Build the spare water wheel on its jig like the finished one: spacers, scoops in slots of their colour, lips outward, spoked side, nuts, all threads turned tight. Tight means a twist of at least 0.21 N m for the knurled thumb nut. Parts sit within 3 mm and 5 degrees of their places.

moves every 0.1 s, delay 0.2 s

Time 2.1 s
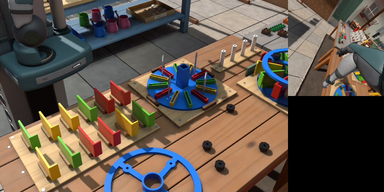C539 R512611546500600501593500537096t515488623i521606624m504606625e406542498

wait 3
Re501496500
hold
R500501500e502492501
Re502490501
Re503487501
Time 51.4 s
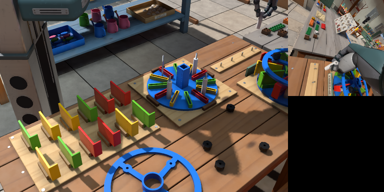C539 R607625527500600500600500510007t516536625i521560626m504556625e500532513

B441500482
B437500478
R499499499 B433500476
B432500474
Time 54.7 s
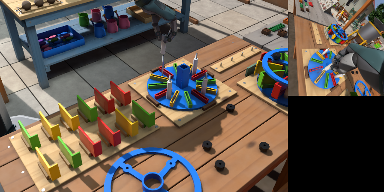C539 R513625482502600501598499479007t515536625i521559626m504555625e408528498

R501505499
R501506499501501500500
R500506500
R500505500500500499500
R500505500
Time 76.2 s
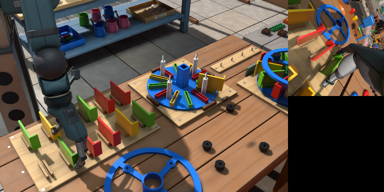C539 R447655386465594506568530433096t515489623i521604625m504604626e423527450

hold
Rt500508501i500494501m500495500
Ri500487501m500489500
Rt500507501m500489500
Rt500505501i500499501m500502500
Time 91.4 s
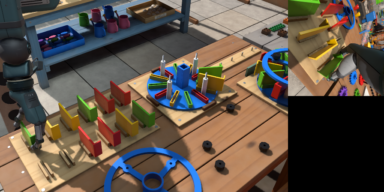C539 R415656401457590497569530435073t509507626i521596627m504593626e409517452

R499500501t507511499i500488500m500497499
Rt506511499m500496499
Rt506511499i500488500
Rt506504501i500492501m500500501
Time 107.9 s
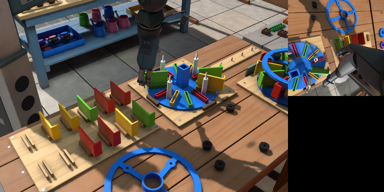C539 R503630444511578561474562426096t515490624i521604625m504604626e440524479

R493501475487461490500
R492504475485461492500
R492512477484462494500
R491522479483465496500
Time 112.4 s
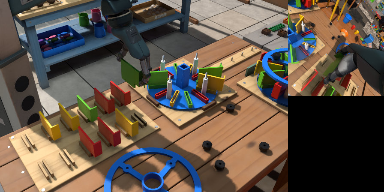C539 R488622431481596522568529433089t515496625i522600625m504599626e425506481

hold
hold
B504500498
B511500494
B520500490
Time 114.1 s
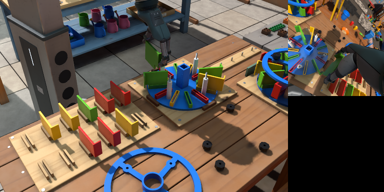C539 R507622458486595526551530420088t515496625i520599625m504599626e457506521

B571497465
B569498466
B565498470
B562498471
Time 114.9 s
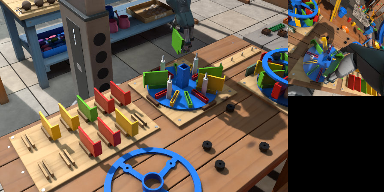C539 R527622477491595528536530412088t515496625i520599625m504599626e487506546

B530499486
R500500500 B523499489
B515499494
hold
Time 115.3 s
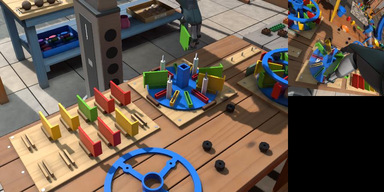C539 R533622482492595529532530410088t515496625i520599625m504599626e498506554

Rt500516502i500484502
hold
hold
hold
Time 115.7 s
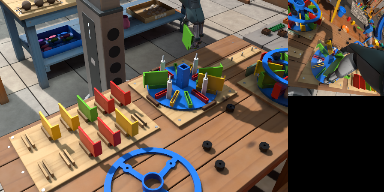C539 R534622483493595529531530410088t514496625i521599625m504598626e500506555

hold
hold
R500500502501488505500 B500500500
R500500503501475509500
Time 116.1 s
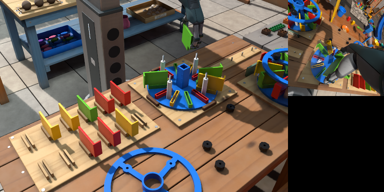C539 R534622483493595529531530410088t514496625i521599625m504598626e500506555

R500500504502466512500
R499500505503462512500
R499500507504460512500
R499501507504459511500
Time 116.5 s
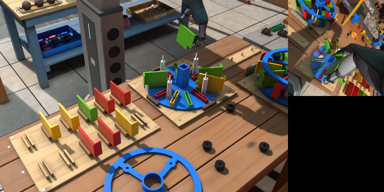C539 R533622484466591522562539432088t514496625i521599625m504598626e502508554

R498501507504458510500
R497501507504458509500
R496500507505458508500
R496501508506458507500
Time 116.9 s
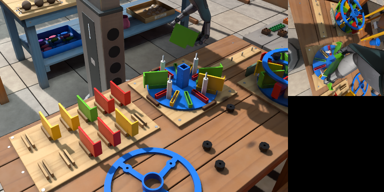C539 R531622487445584498582553481088t514496625i521599625m504598626e505510554

R495502508506458506500
R494502507506458505500t501515502i499484502
R494501507507458504500
R494502507508458503500
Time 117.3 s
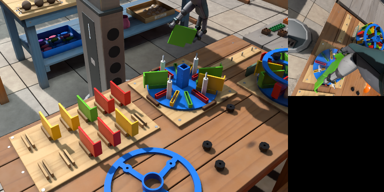C539 R529623489447580470571560536088t514496625i521599625m504598626e506510554

R493503506509458502500
R492503506509458501500
R492504505510458499500
R492507505510459498500
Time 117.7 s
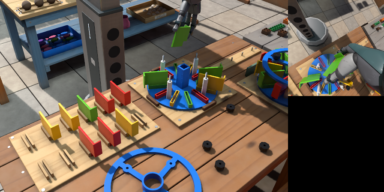C539 R527624491469583454533555577088t514496625i521599626m504598626e506510554

R493513504511460497500
R494519504511462496500
R496530502507475497500
R498539501503490498500
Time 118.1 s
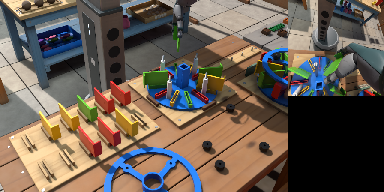C539 R525628492496590457490543590088t514496625i521599626m504598626e505512552

R500537500
R501529500500500500500
R500515501
R500505501
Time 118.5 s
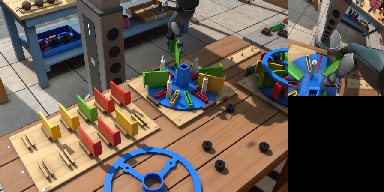C539 R525645493505592461477539589088t514496625i521599626m504598626e507522545

hold
hold
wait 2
R500499500t502515502m500495501
hold
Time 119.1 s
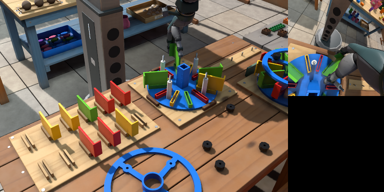C539 R525646493505592461477539589088t514496625i521599626m504598626e507523545

R500499500
hold
hold
hold
R500501500500499500500
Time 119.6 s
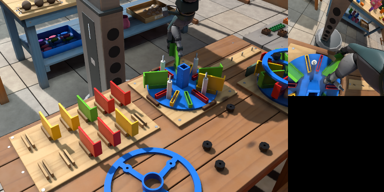C539 R525646493505592461477539589088t515495625i521599626m504598626e507523545

R500503501
R500505501
R501506501
R501505500
R500503500
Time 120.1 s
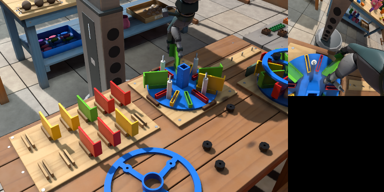C539 R525647493505592461476539589088t515495625i521599626m504598626e508524545

R501501500
R502501500
R503501500
R503501501t500516502m500496500
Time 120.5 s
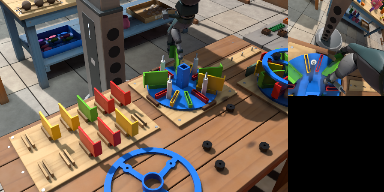C539 R525648493505592461476539589088t515495625i521599626m504598626e508525544

R501500502
R498501502
R498501502
R498501502
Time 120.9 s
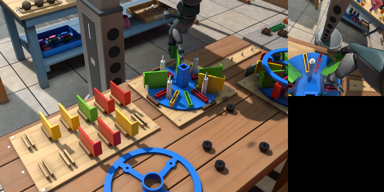C539 R526649494505592461476539589087t515496625i521599626m504597626e509525544

R499501502
hold
R500501501
R500502500
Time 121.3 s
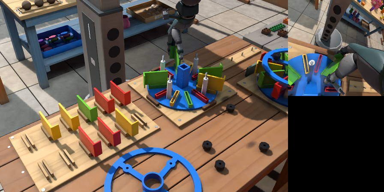C539 R526650495505592461476539589087t515496625i521599626m504598626e508525545

R500504500
R500504499501500500500
R501504497504500502500
R502504495507500503500
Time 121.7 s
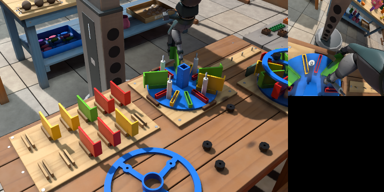C539 R526651495505592461476539589087t515496625i521599626m504598626e509526544

R502505495508500504500
R502504496506500503500
hold
hold
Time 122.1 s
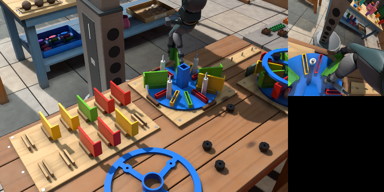C539 R526652493501595469475530592087t515496625i521599626m504598626e510532542

Rt499515502i500484502
R501501500500500500500
hold
hold
Rt499508501i500492501m500498500
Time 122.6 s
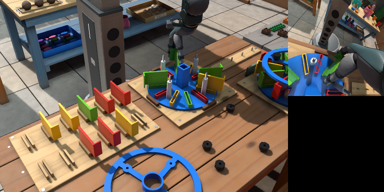C539 R526653493500596472474527593089t515495625i521599625m504598626e510534541

Rt500501500i499500500m500500501
Rt500498500i500502500m500502500
R501500500t500496499i500503500m500504500
Ri500503500
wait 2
Rt500499500m500502500
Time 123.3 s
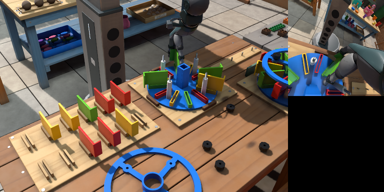C539 R526653493500596472474527593096t515491624i521604625m504602626e510534541

hold
hold
R500499500
R500496500m500500499
R500487500
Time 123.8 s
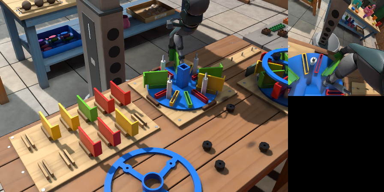C539 R526653493500596472474527593096t515490624i521603625m504603626e510534541

R500473500
R503461501498505501500
R509455503494514504500i500501500m500501500
R516462504490524506500t500499500
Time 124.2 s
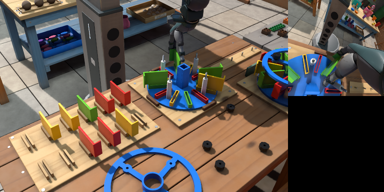C539 R526647493500596472474528593096t515490624i521603625m504603625e509530542

R522476504487532507500
R524489504486537506500
R524495504486539505500
R522498504487540503500
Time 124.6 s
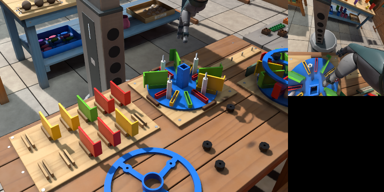C539 R532631494482590461502540592096t515489624i521604625m504604625e511519550

R522500503488540501500
R521501503489540499500
R521501503490540498500
R520500503491541497500
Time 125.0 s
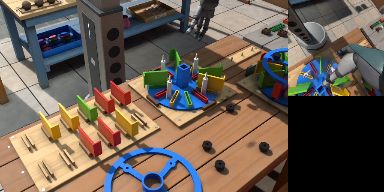C539 R541630496455581463548556567096t515489624i521604625m504604625e515518553

R520499503491541495500
R520499504492541494500
R519499504493540493500
R518500504494540492500
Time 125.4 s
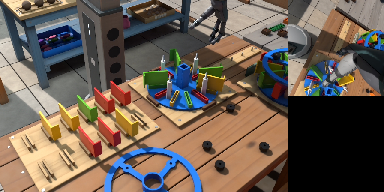C539 R551630498442581487579559513096t515489624i521604625m504604625e518517556

R517500505495540490500
R517499506496540489500
R517499507497540488500
R516499507499540487500
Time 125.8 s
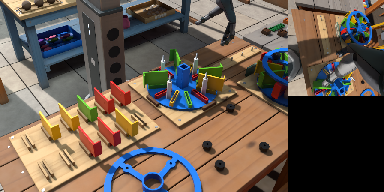C539 R559630501453587513579548461096t515489624i521604625m504604625e518514558

R515499507499540486500
R515499508500539485500
R515499509501537484500
R513500509501532485500
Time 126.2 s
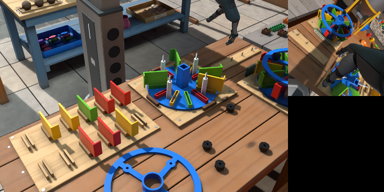C539 R565630504480594529555535425096t515489624i521604625m504604625e517511560

R509500507501525488500
R505501505501516492500
hold
hold
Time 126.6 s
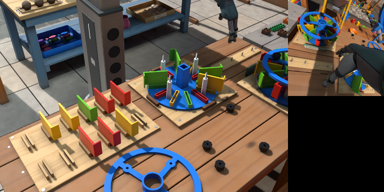C539 R572630508517593532519529406096t515489624i521604625m504604625e517508564

R501500500500500500500
hold
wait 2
B499500501
B495500502
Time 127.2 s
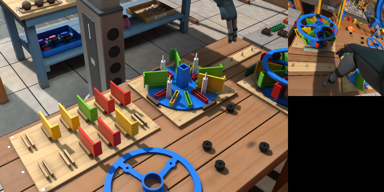C539 R573630508520593532517528406096t515489624i521604625m504604625e517508564

B489500503
B482500504
B476500506
B471500507
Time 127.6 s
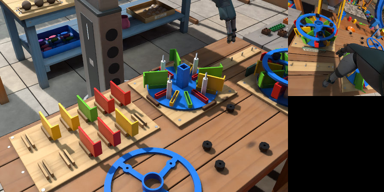C539 R571630508519593532518528406096t515489624i521604625m504604625e515508563

B466500509
B460500510
B455499512
B451499513
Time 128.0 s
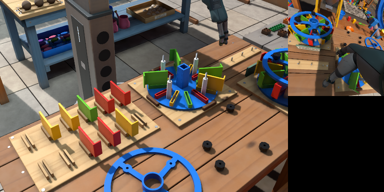C539 R562630503519593532520528406096t515489624i521604625m504604625e506508557

B446499513
B442499513
B438499516
B435499516
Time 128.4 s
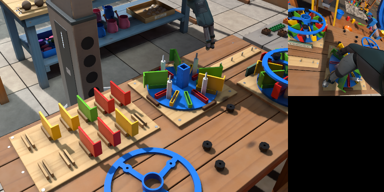C539 R548630495517593533523528407096t515489624i521604625m504604625e491508548

B432499517
B430499518
B428499519
B427499519
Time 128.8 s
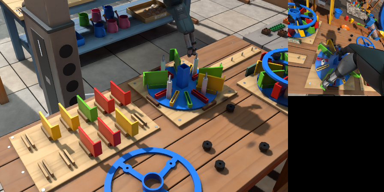C539 R530630483516593534528528408096t515489624i521604625m504604625e471508533

B426499519
B424499519
B424498520
B426498520
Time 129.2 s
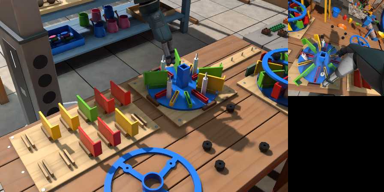C539 R508630467514593535534528410096t515489624i521604625m504604625e443508511

B427499518
B428499516
B430499518
B432499518
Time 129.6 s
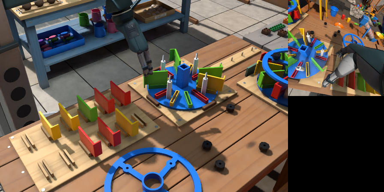C539 R492630454512593535538528412096t515489624i521604625m504604625e428508497

B435499516
B438499516
B442499515
B447499514
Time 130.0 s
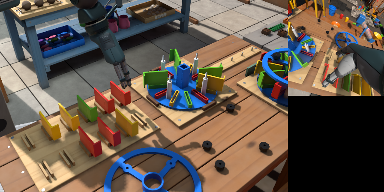C539 R476630439510593536543528414096t515489624i521604625m504604625e409508479

B451499512
B456499510
B460499509
B466499508
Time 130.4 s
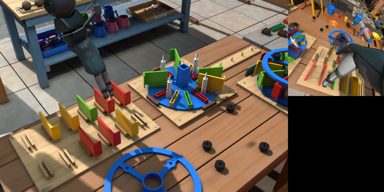C539 R463630426508593536547528416096t515489624i521604625m504604625e392508461

B471500506
B477500504
B483500504
B489500504
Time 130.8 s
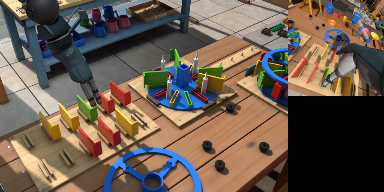C539 R456630419508593536548529417096t515489624i521604625m504604625e385508452

hold
hold
hold
hold
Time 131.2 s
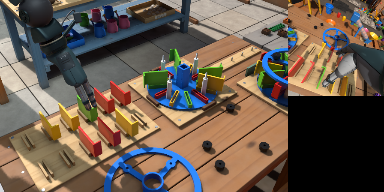C539 R455630417508593536549529417096t515489624i521604625m504604625e383508450

hold
R510500512500497500500
R522500525500494500500
R529500536500492500500
